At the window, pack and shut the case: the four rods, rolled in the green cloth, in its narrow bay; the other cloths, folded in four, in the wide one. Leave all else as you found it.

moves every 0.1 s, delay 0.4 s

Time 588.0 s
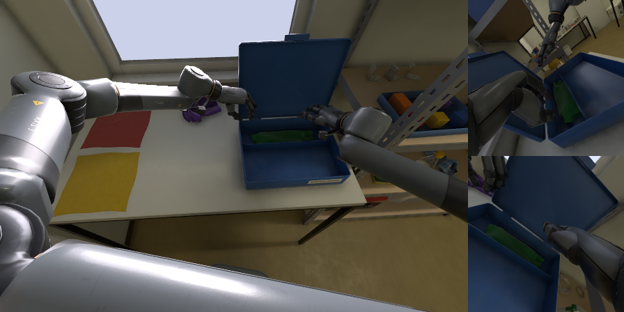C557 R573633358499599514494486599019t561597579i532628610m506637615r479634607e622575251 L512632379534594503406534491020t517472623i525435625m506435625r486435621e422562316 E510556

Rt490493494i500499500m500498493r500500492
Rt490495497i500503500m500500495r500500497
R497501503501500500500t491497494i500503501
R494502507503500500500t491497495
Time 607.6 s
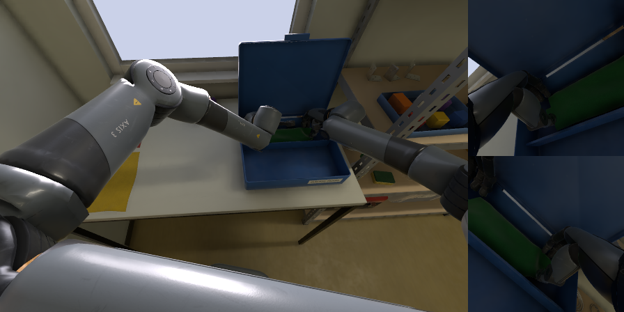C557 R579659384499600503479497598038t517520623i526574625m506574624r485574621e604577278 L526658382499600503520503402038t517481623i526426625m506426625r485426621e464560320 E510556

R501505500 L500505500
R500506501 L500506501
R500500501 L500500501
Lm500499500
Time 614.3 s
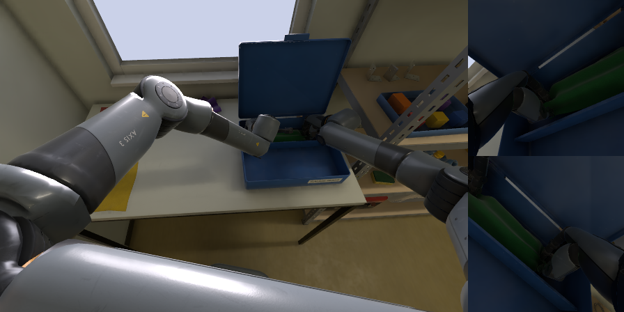C557 R580667384499600503480497598009t517530624i524555625m506555625r487556621e600581280 L526666381500600504520504402007t516467624i524444625m506444625r487444621e466567319 E510556

Rt503531488i499486493m500493495 Lt502478493i499511496m500504497
Ri499485493 Lt504470488i499516493m500506495
R501503501 Lm500507496
Lt504473489
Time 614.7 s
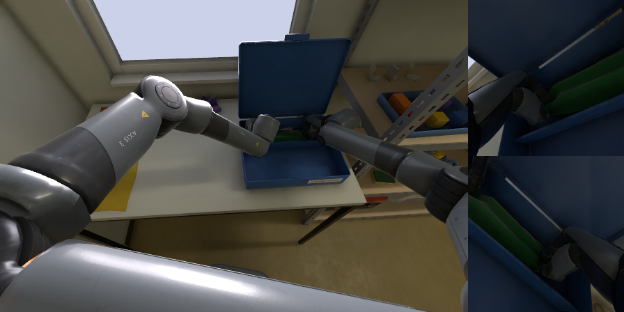C557 R580667384499600503480497598003t517530624i524549624m506550625r487550621e600581279 L526666381500600504520504402004t516469624i524448625m506449625r487451621e466567318 E510556

R500503501m500493497 L500504500
Li499516493
Lm500508496
R500503501
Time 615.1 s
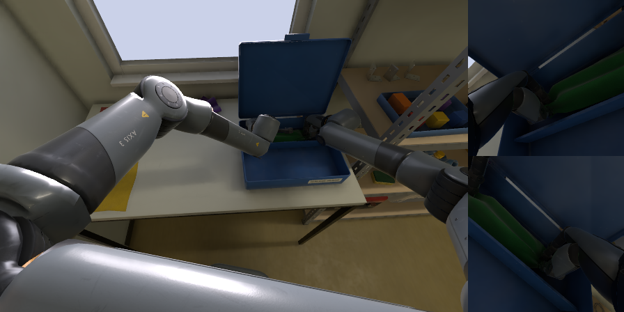C557 R580667384499600503480497598000t516537623i524550625m506549624r487548621e600581279 L526666381500600504520504402000t516465623i524449625m506449624r487452621e466567318 E510556

R499503501 L501504500
hold
Lt504473489
R499504500
hold
R499503501 L501504500
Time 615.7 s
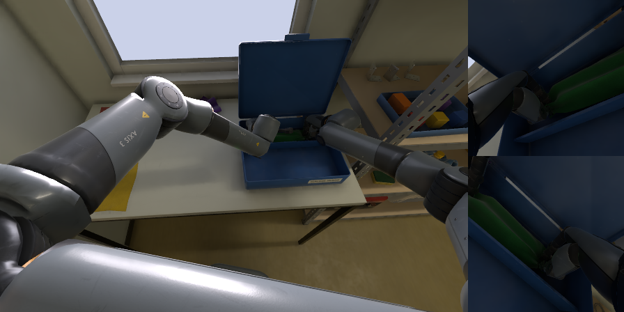C557 R579667384499600503480497598000t516537623i524550625m506549624r487548621e600581280 L526666381500600504520504402000t516465623i524450625m506449624r487452621e466567318 E510556

hold
hold
hold
hold
hold
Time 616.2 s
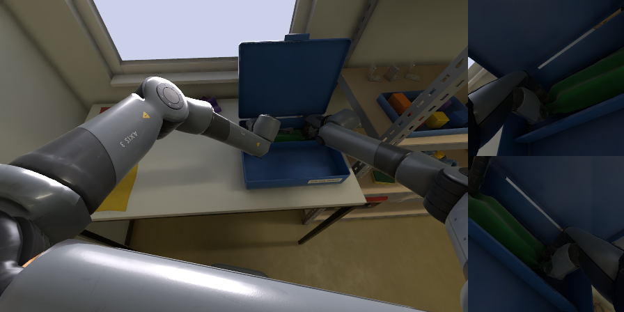C557 R579667384499600503480496598000t516537623i524550625m506549624r487548621e600582279 L527666381499600504520504402000t516465623i524450625m506449624r487452621e466567318 E510556

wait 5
R499502500 L501502499
R499500500 L501501500
R500498501 L500498500
R500495501 L500495500
R499491501 L500492500
R499490501 L500491501
R500490501 L500490501
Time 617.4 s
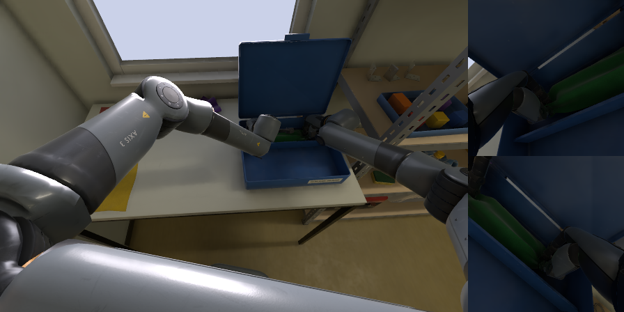C557 R579667384499600503480497598000t516537623i524550625m506549624r487548621e600581279 L527666381499600504520504402000t516465623i524450625m506449624r487452621e466567318 E510556

R499490500 L501490500
R499490500 L500490501
R500490500 L500490500
R500491501 L500491500
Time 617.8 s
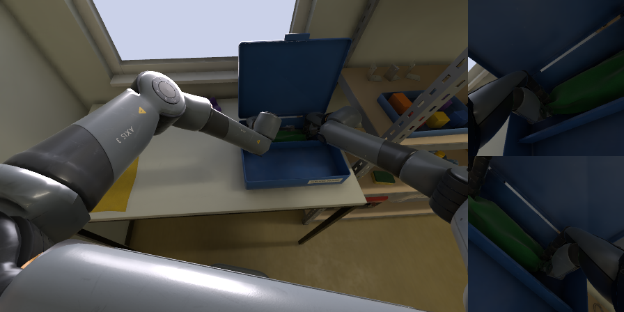C557 R579664384499600503480497598000t516538623i524550625m506549624r487548621e601580278 L526663381499600503520504402000t516465623i524450625m506449624r487452621e465564319 E510556

R500492500 L500492500
R499494500 L500494500
R500496500 L500496500
R500498500 L499498500
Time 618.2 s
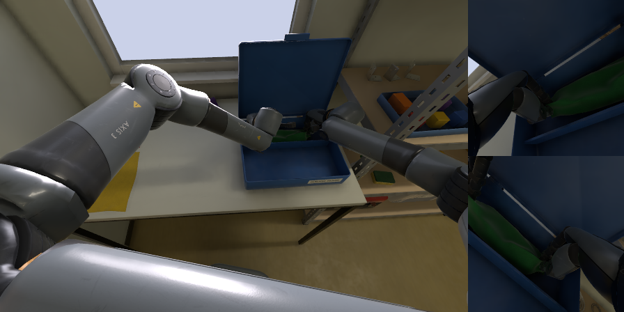C557 R579660384499600503480497598000t516538623i524550625m506549624r487548621e603578278 L527659381499600503520504402000t516465623i524449625m506449624r487452621e464562319 E510556

hold
L500499500
hold
hold
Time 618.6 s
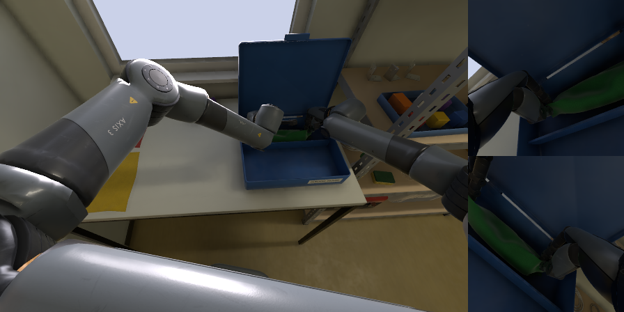C557 R579657384499600503480497598000t516538623i524550625m506549624r487548621e604577278 L527656381499600503520504402000t516465623i524449625m506449624r487452621e463560320 E510556

hold
hold
R500498500 L499498500
R500496500 L500496500
R500493499 L500494500e501493501
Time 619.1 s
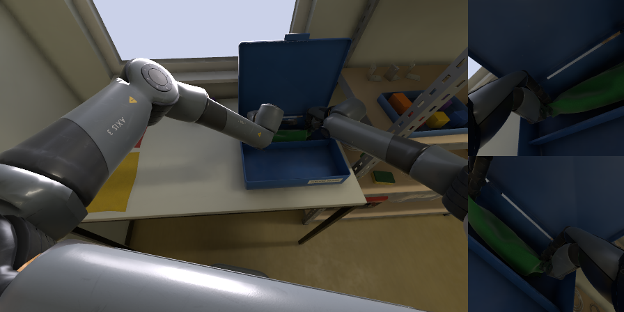C557 R579657384499600503480497598000t516538623i524550625m506549624r487548621e604577277 L527656381499600503520504402000t516465623i524449625m506449624r487452621e463560320 E510556

R500492499 L500493499
R500491500 L500491499
R500492500 L499492499
R499494500 L500493500
R500495499 L500495500
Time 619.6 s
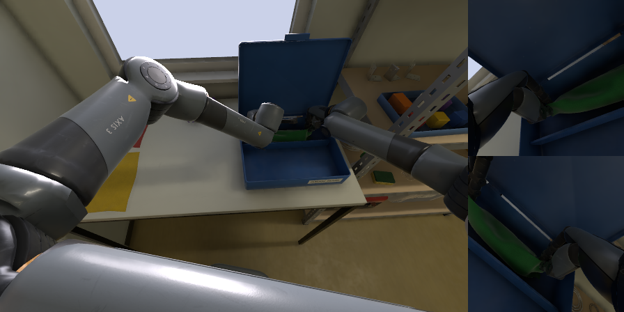C557 R579656384499600503480497598000t516538623i524550625m506549624r487548621e605576277 L527655381499600503520503402000t516465623i524449625m506449624r487452621e463558320 E510556

R500497499
hold
hold
hold
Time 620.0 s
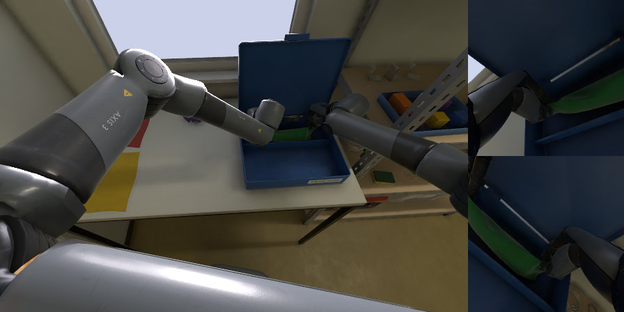C557 R579653384499600503480497598000t516538623i524550625m506549624r487548621e606575277 L527652381499600503520504402000t516465623i524449625m506449624r487452621e462556321 E510556

hold
L500499500
hold
hold
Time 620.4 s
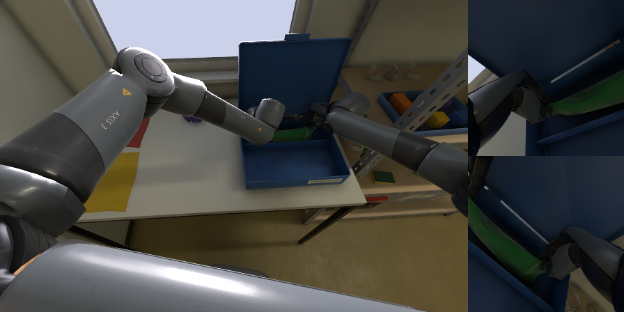C557 R578652384499600503480497598000t516538623i524550625m506549624r487548621e606575277 L527651381499600503520504402000t516465623i524449625m506449624r487452621e462556321 E510556

hold
hold
hold
hold
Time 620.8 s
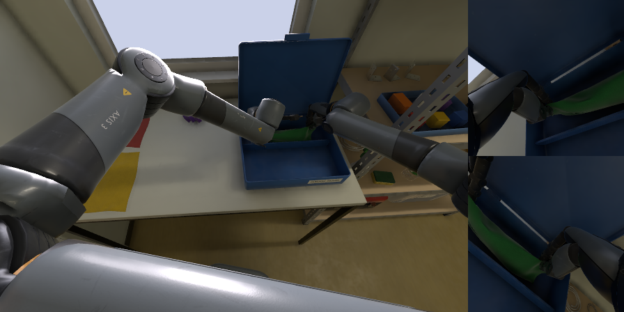C557 R578652384499600503480497598000t516538623i524550625m506549624r487548621e606575277 L527651381499600503520503402000t516465623i524449625m506449624r487452621e462556321 E510556

hold
hold
hold
hold
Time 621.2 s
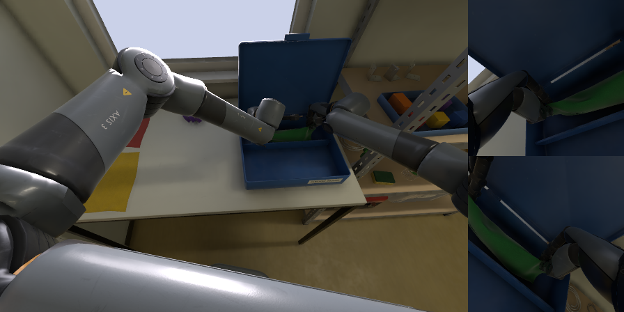C557 R578652384499600503480497598000t516538623i524550625m506549624r487548621e606575277 L527651381499600503520503402000t516465623i524449625m506449624r487452621e462556321 E510556

hold
hold
hold
hold
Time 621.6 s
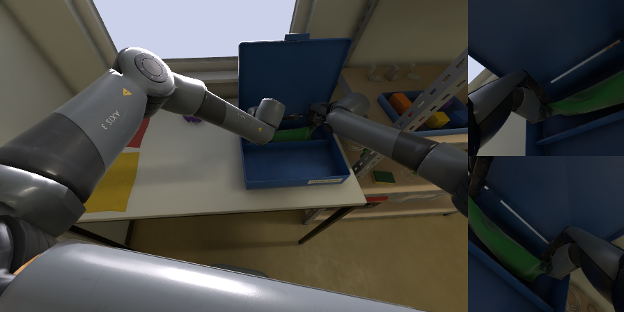C557 R578652384499600503480497598000t516538623i524550625m506549624r487548621e606575277 L527651381499600503520503402000t516465623i524449625m506449624r487452621e462556321 E510556

hold
hold
hold
hold
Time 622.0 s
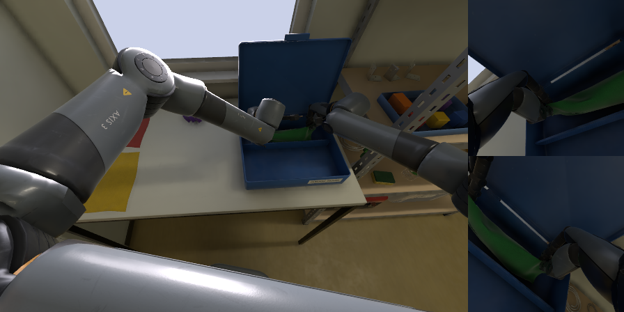C557 R578652384499600503480497598000t516538623i524550625m506549624r487548621e606575277 L527651381499600503520503402000t516465623i524449625m506449624r487452621e462556321 E510556

hold
R500497499
R500495499 L499498499
R500494500 L499497499
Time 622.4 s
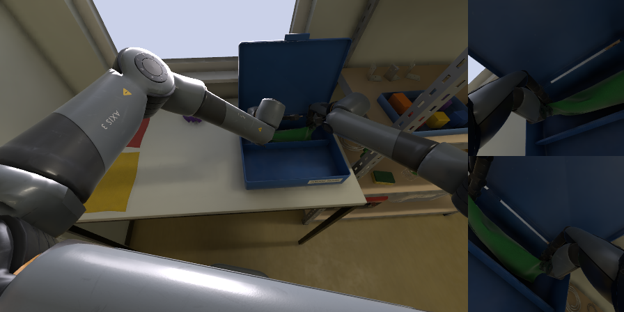C557 R579652384499600503480497598000t516538623i524550625m506549624r487548621e606575277 L527651381499600503520503402000t516465623i524449625m506449624r487452621e462556321 E510556

R499493500 L500496500
R499492500 L500497500
R500492499 L500497500
R500494499
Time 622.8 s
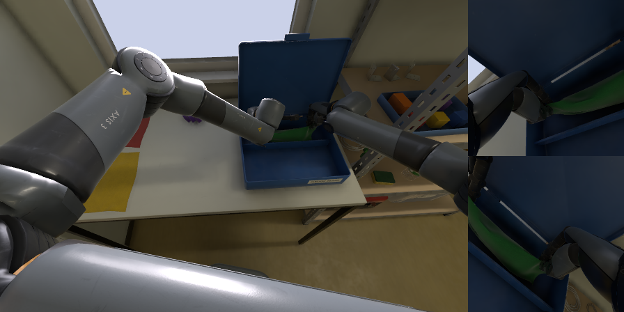C557 R579651384499600503480497598000t516538623i524550625m506549624r487548621e607574276 L527651381499600503520503402000t516465623i524449625m506449624r487452621e462556321 E510556

R500496500 L500498499
R500497500
hold
hold
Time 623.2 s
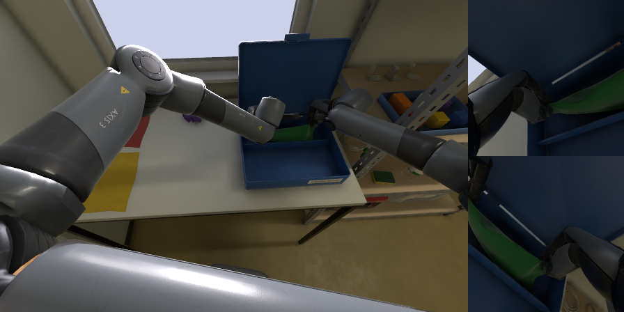C557 R579648384499600503480497598000t516538623i524550625m506549624r487548621e607573276 L527650381499600503520504402000t516465623i524449625m506449624r487452621e462555321 E510556

hold
hold
hold
hold
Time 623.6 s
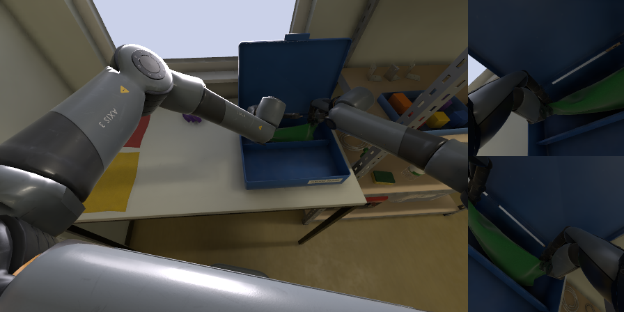C557 R579647384499600503480497598000t516538623i524550625m506549624r487548621e608572276 L527649381499600503520504402000t516465623i524449625m506449624r487452621e462555321 E510556

hold
hold
R500501500
R500504501
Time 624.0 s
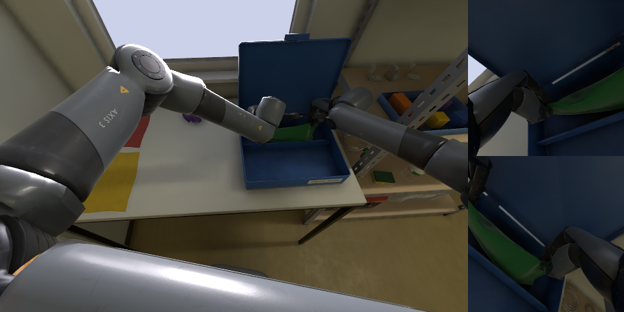C557 R579647384499600503480497598000t516538623i524550625m506549624r487548621e608572276 L527649381499600503520504402000t516465623i524449625m506449624r487452621e462555321 E510556

R500506502
R500508502
R499510502
R499512502
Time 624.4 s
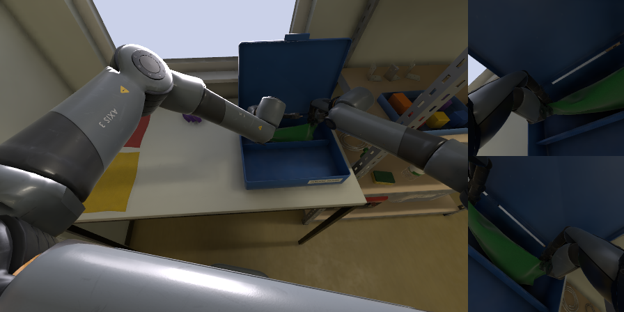C557 R579648384499600503480497598000t516538623i524550625m506549624r487548621e608573276 L527649381499600503520504402000t516465623i524449625m506449624r487452621e462555321 E510556

R500512502
R500512502
R500512502
R499512502
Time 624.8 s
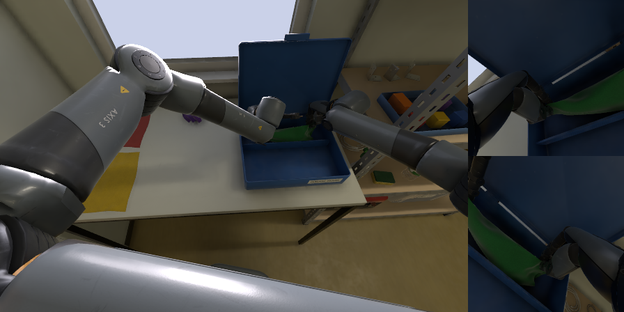C557 R578652385499600503480497598000t516538623i524550625m506549624r487548621e606574277 L527649381499600503520504402000t516465623i524449625m506449624r487452621e462555321 E510556

R500511502e493502505
R500509501
R500506501
R500505500
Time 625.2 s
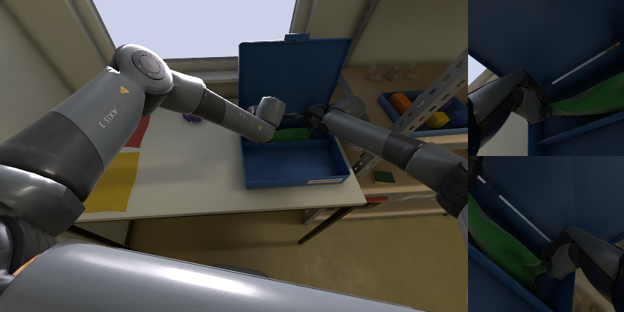C557 R578657386499600503480497598000t516538623i524550625m506549624r487548621e602577279 L527649381499600503520504402000t516465623i524449625m506449624r487452621e462555321 E510556

hold
hold
R500500500
hold
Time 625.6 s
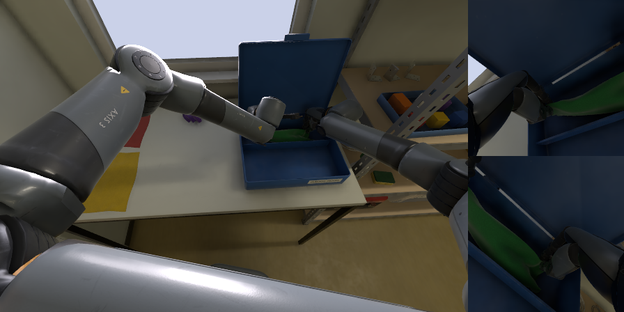C557 R578661387499600503480497598000t516538623i524550625m506549624r487548621e600578280 L527650381499600503520504402000t516465623i524449625m506449624r487452621e462555321 E510556

hold
Rt503521491i499487494m500496497r500501500
Rt502509496i500498498m500504499r499508500
Rt501495500i501513501m500512500r499513501
Rt500490501i501515501m500512500r499516500
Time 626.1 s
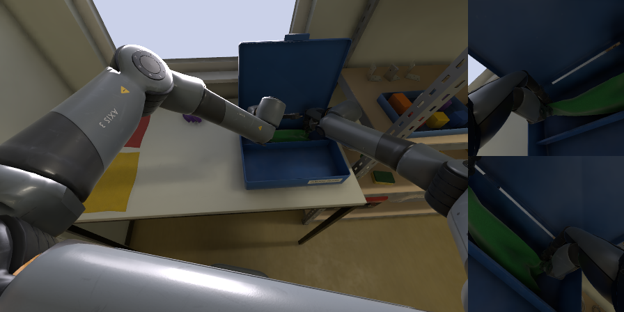C557 R578662387499600503480497598000t516538623i524550625m506549624r487548621e599579281 L527650381499600503520503402000t516465623i524449625m506449624r487452621e462555321 E510556

Rt501487502i502517500m500512501
Rt500492501i501508499m500514501r499507499
Rm500513501
Ri500499500m500511501
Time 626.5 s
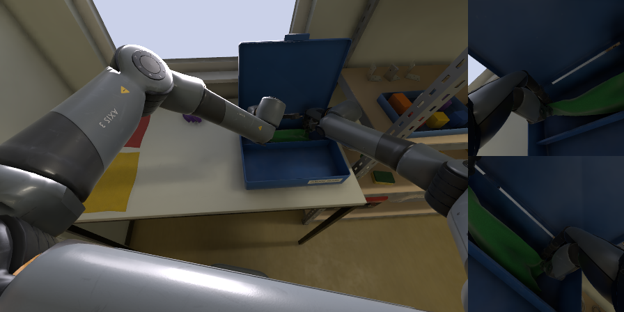C557 R578662387499600503480497598000t516538622i524553625m506552623r487554621e599579281 L527650381499600503520504402000t516465623i524449625m506449624r487452621e462555321 E510556

hold
hold
Rm500502501
Rm500501501
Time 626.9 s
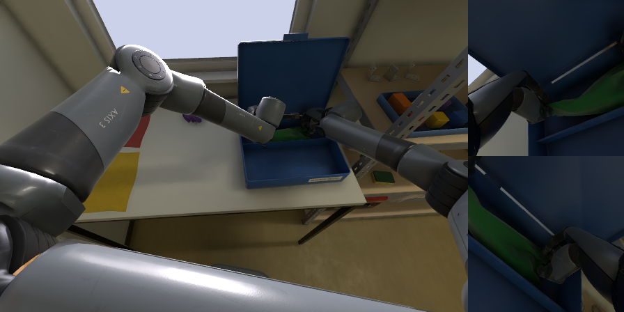C557 R578661387499600503480496598023t517527623i525567624m506568624r486566621e600579281 L527649381499600504520504402000t516465623i524449625m506449624r487452621e462555321 E510556

Rm500500501
Rm500498500
Rm500498500
Rm500498500
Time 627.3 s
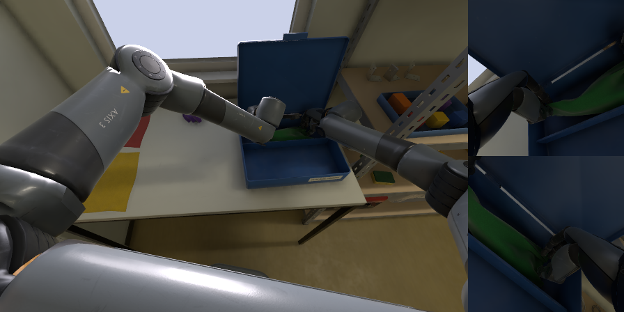C557 R578662387499600503480496598025t517527623i525566625m506571625r486566621e600579281 L527649381499600503520504402000t516465623i524449625m506449624r487452621e462555321 E510556

Rm500498500
R500499499t500496500i500505500m500502500r500504500
R500496499t500490500i501510500m500508499r499510500 L499499500500500499500
R500493499t500486500i501514500m500513499r499512500 L499499499500500498500
R500488499m500511500r499511500 L500499499501500497500
R499484498m500509500 L500499500501501496500
R499481497m500506500 L499499500502502495500
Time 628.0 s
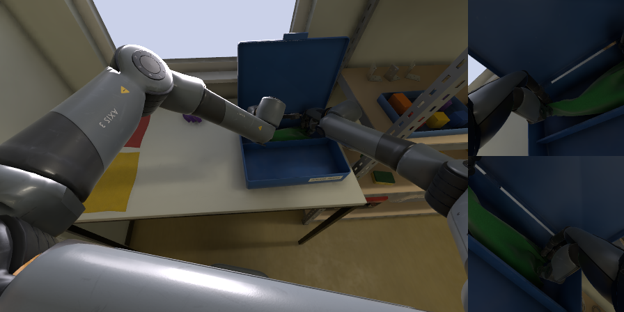C557 R578661387499600503480497598024t517527623i525567625m506568625r486567621e600579281 L527650381499600503520503402000t516465623i524449625m506449624r487452621e462555321 E510556

R496482495499500502500m500502500 L499499500502502494500
R493482494499500506500m500499500 L500499499502501494500
R490484493499500508500 L500499499502501494500
R487487493499500510500 L500499499502502494500
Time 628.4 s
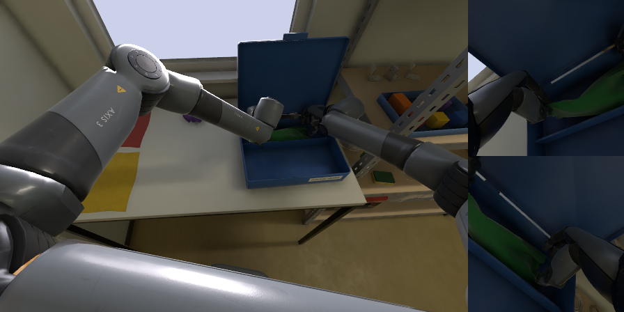C557 R578657386499600503480496598050t517513623i527580625m506581624r484580621e602577279 L527649381503600504520504402000t516465623i524449625m506449624r487452621e459555321 E510556

R484491494499500511500 L499499500502502494500
R482496495499500511500 L499499499502502494500
R481500495498500510500 L499499499502501494500e493500501
R480500496498500510500 L500499499502501494500
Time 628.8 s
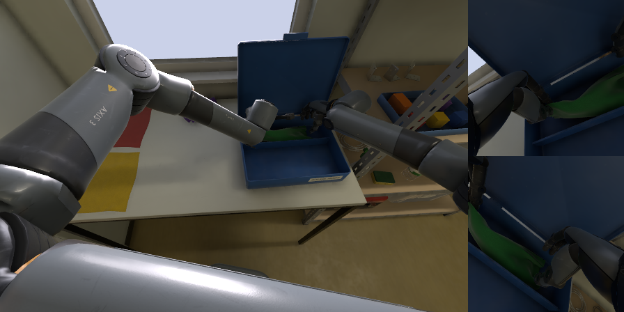C557 R575649384492600502481496598052t517512623i527581625m506582624r484581621e607574277 L527649381512599507518505402000t516465623i524449625m506449624r487452621e455555322 E510556

R481500497499500509500 L500499499502502495500
R483501497500500508500e498502501 L499499500502502495500
R484501498500500506500 L500500499501501495500
R488501499499500504500 L499499499501501496500
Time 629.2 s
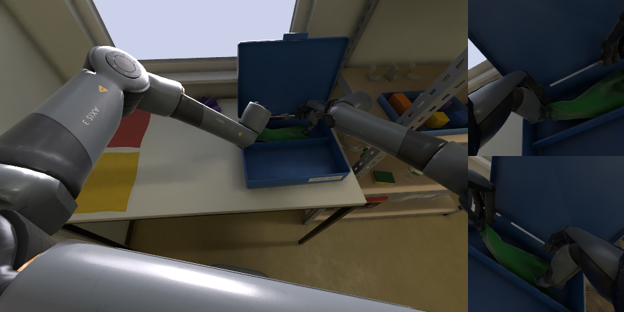C557 R568647382476597501482495598052t517512623i527581625m506581624r484581621e608574275 L527649381521597510516506402000t516465623i524449625m506449624r487452621e451555322 E510556

R493501499499500503500
R497500499
hold
hold
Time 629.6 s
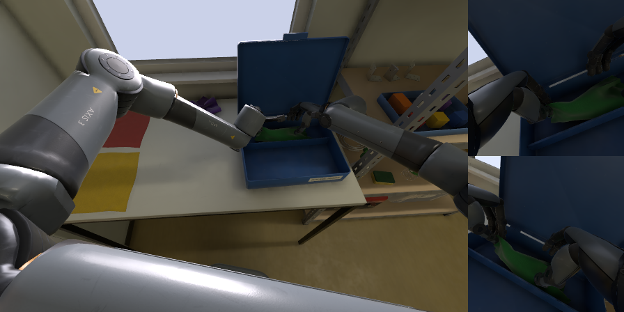C557 R560647381465594500482494598052t517512623i527581625m506581624r484581621e607575276 L527649381528595512515508401000t516465623i524449625m506449624r487452621e447557321 E510556

L500500500
hold
hold
hold
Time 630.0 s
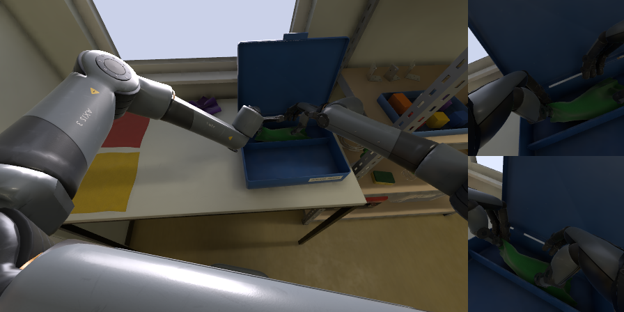C557 R557648380463593499482494598052t517512623i527581625m506581624r484581621e606576276 L527649381530595512514508401000t516465623i524449625m506449624r487452621e446557321 E510556

hold
hold
hold
hold
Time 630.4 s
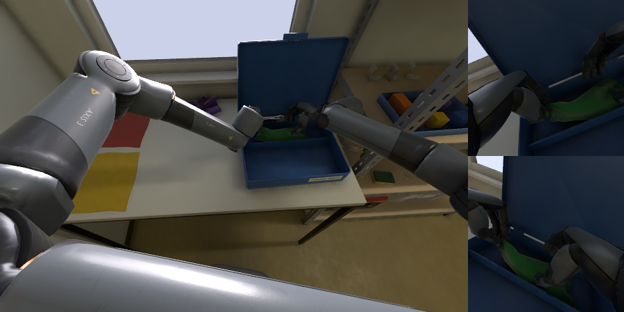C557 R557648380463593499482494598052t517512623i527581625m506581624r484581621e606576276 L528649381530595512514508401000t516465623i524449625m506449624r487452621e446557321 E510556

hold
hold
hold
hold
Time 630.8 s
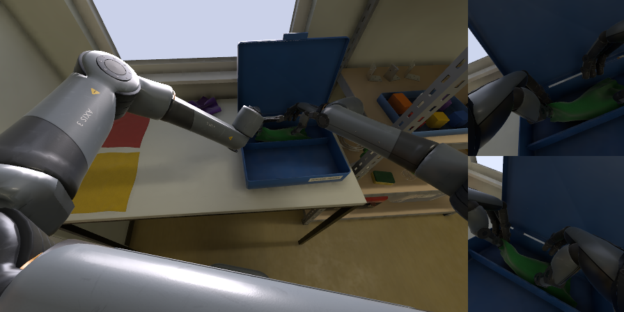C557 R557648380463593499482494598052t517512623i527581625m506581624r484581621e606576276 L527649381530595512514508401000t516465623i524449625m506449624r487452621e446557321 E510556

R499500500500501501500 L500498500
L500496501501500499500
R498500499501502501500 L501494502502501499500
R497499499501503501500 L501493503
R497500499501503501500 L501491504502501499500
R496499500502503501500 L502490504502501499500
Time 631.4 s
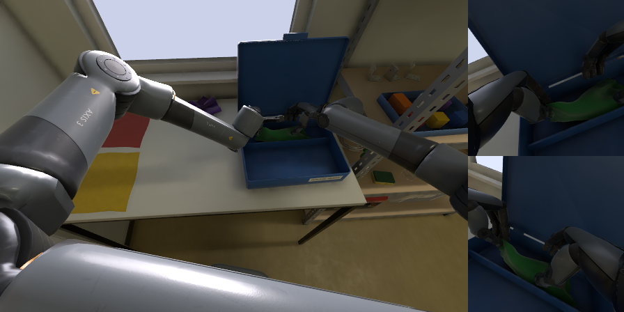C557 R557648380462593499483494598052t517512623i527581625m506581624r484581621e606576276 L528649381529595512514508401000t516465623i524449625m506449624r487452621e446557321 E510556

R495500499502503501500 L502491504502502499500
R495500499501503502500 L502491504502502499500
R497500499501503502500 L501491504502501499500
R497500499501503501500 L501492503
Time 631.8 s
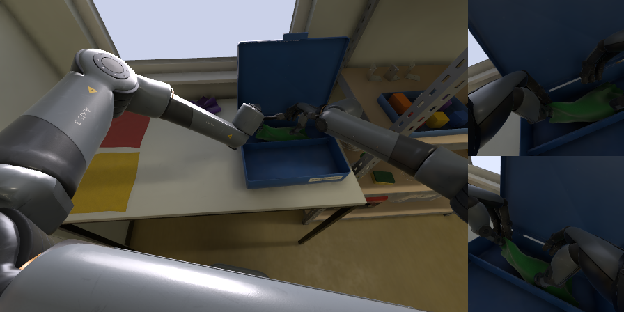C557 R556648380461592502487493599052t517512623i527581625m506581624r484581621e607577275 L528646382531594514513511401000t516465623i524449625m506449624r487452621e445557321 E510556

L501494502501501499500
R498499500501501501500 L501496502
L500498501
hold
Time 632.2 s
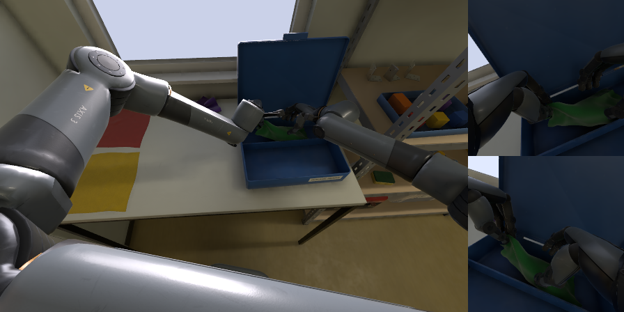C557 R555647381459591505491490599052t517512623i527581625m506581624r484581621e607580273 L529643384532593516511513401000t516465623i524449625m506449624r487452621e444556321 E510556

hold
hold
hold
hold
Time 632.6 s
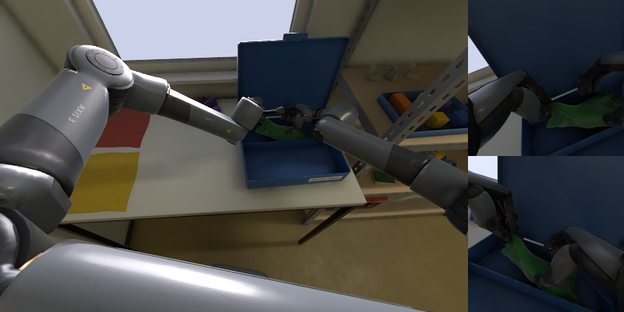C557 R554647380458591507494489599052t517512623i527581625m506581624r484581621e607581272 L529641385533593516510514401000t516465623i524449625m506449624r487452621e444555321 E510556

hold
hold
hold
hold
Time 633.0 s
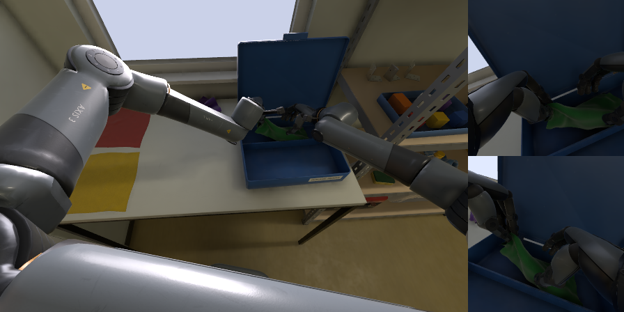C557 R554648380458591507494489599052t517512623i527581625m506581624r484581621e607581272 L529641385533593517510514401000t516465623i524449625m506449624r487452621e444555322 E510556

hold
hold
hold
Rt500501500i500499500m500499500r500499500
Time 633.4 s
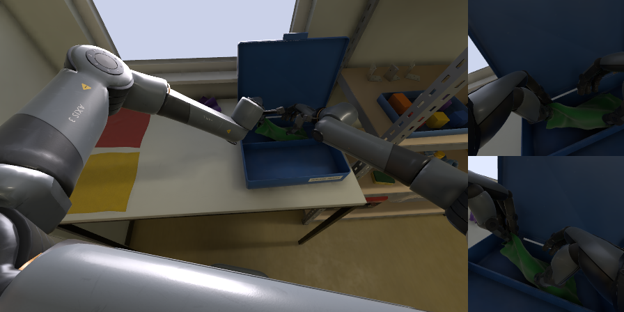C557 R554648380458591507494489599052t517512623i527581625m506581624r484581621e607581272 L529641385533593517510514401000t516465623i524449625m506449624r487452621e444555321 E510556

R499501500
R499502500499500500500
R499504500
R499504501499500499500
R498505501498500499500
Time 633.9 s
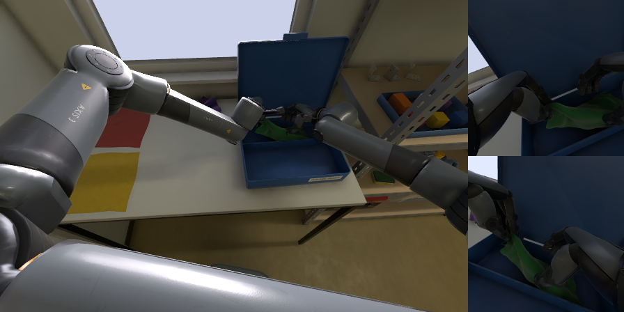C557 R554648380458591507494489599052t517513623i527581625m506581624r484581621e607581272 L529641385533593517510514401000t516465623i524449625m506449624r487452621e444555321 E510556

R499505501
R499505501499500500500
R498505501
R498505501499500500500
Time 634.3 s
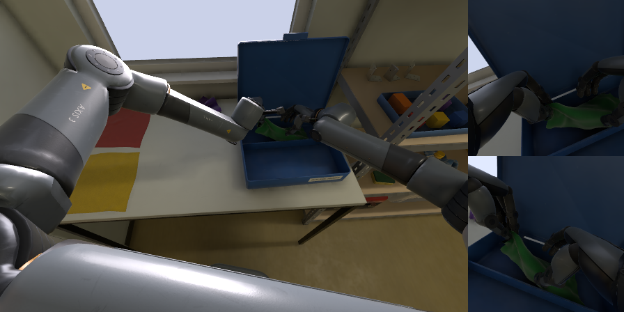C557 R553649381459591506493491599050t517513623i527580625m506581624r484580621e606582273 L529641385533593517510514401000t516465623i524449625m506449624r487452621e444555322 E510556

R498505500
R498505500
R498505500
R498505500
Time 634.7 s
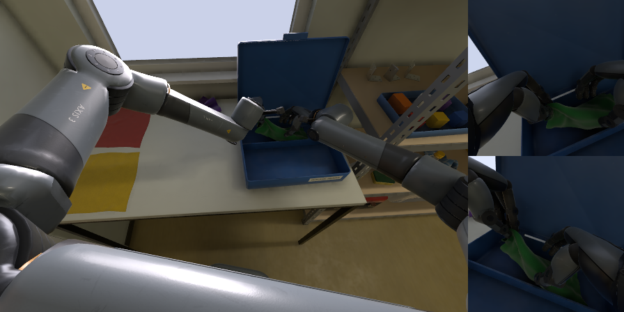C557 R553652381459591504493493600050t517513623i527580625m506581624r484580621e604582275 L529641385533593517510514401000t516465623i524449625m506449624r487452621e444555322 E510556

R498505500
R498505500
R498505501
R498505500
